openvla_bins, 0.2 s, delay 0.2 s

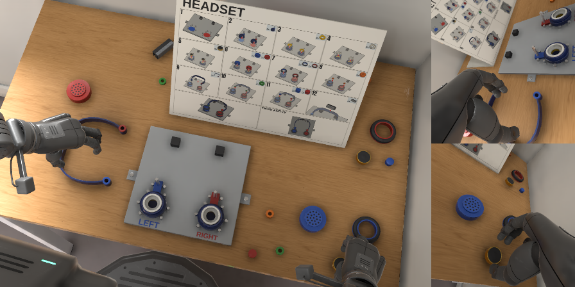R 265 247 1025, -2 36 93, 45 -83 32, 42, tips 15 18 125, 24 75 125, 6 76 125, -10 40 66, -21 39 60. L -289 24 1038, -1 36 93, -88 44 -18, 61, tips 15 -9 125, 24 -85 126, 6 -84 126, -10 -40 66, -21 -39 60. Base. Camera 1083, 1 -36 -93

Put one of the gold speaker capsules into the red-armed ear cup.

128 130 132 128 128 128 113 128 128 128 128 128 128 128 128 128 128 128 128 128 128 128 128 128 128 128 128 128 162 128 128 128 128 128 128 128 128 128 128 128 128 128 128 128 128 128 128
